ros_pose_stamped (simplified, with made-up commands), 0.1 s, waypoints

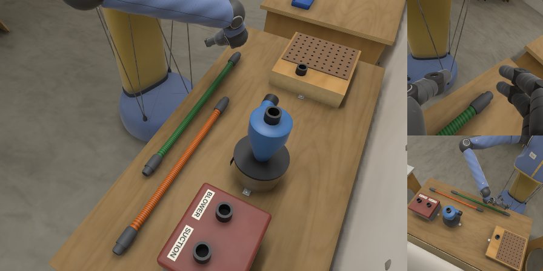R 535 25 166, -69 47 -55, 38 88 28, 76, tips 0 -51 177, 15 48 178, -15 48 178. Base. Camera 1300 -775 904, -45 42 -79, 67 74 1
pose: {position: {x: 0.5348, y: 0.0246, z: 0.1661}, orientation: {x: -0.115, y: -0.873, z: -0.214, w: 0.424}}
gripper: {position: 0.0763}
thumb: {thumb_x: 0.0000, thumb_y: -0.0505, thumb_z: 0.1768}
index: {index_x: 0.0152, index_y: 0.0482, index_z: 0.1780}
middle: {middle_x: -0.0152, middle_y: 0.0482, middle_z: 0.1780}
base: {forward: 0.0000, left: 0.0000, turn_left: 0.000}

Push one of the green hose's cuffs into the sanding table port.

pose: {position: {x: 0.5453, y: 0.0354, z: 0.1400}, orientation: {x: -0.264, y: -0.840, z: -0.227, w: 0.416}}
gripper: {position: 0.0764}
thumb: {thumb_x: 0.0000, thumb_y: -0.0503, thumb_z: 0.1768}
index: {index_x: 0.0152, index_y: 0.0481, index_z: 0.1780}
middle: {middle_x: -0.0152, middle_y: 0.0481, middle_z: 0.1780}
base: {forward: -0.0001, left: 0.0006, turn_left: 0.000}
